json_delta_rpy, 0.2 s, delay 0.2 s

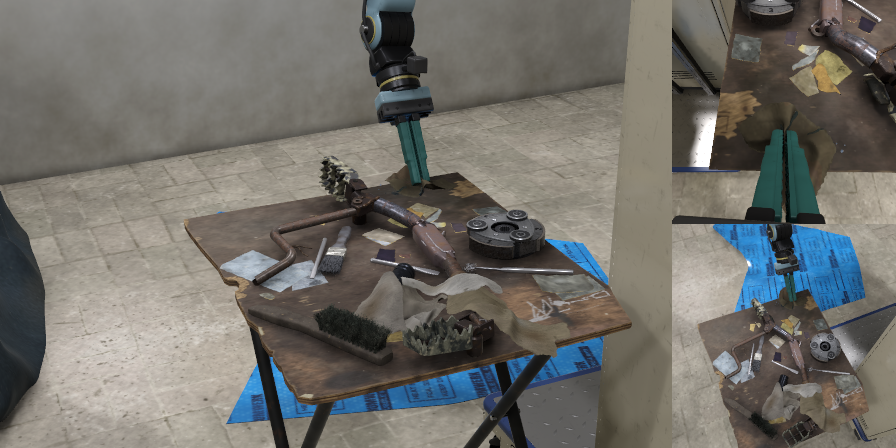R 512 -271 16, 5 61 -79, 100 -8 0, 3. Camera 1113 1072 638, -29 -85 -43, -94 34 -4

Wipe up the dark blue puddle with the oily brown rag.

{"arm": {"position": {"x": -5.9, "y": -0.5, "z": 0.0}, "grip": 0.07}}
